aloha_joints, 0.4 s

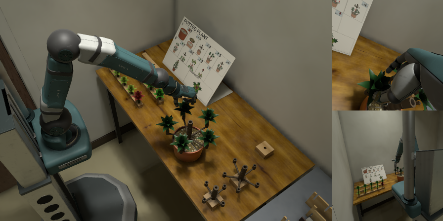R joints 12 13 119 10 9, 572 -88 986, 4 9 -100, 95 -32 1, 34, tips 15 13 125, 15 80 125, 6 43 74. Torso joints 598. Base. Camera 104 -806 1976, 29 56 -77, 88 -47 0
[0.209, 0.231, 2.081, 0.172, 0.152, 0.35, 0.015, 0.013, 0.125, 0.015, 0.080, 0.125, 0.006, 0.043, 0.074, 0.598, 0.000, 0.000, 0.000]

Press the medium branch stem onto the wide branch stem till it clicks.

[0.209, 0.200, 2.062, 0.224, 0.151, 0.35, 0.015, 0.013, 0.124, 0.016, 0.081, 0.125, 0.006, 0.043, 0.073, 0.598, 0.000, 0.000, 0.000]
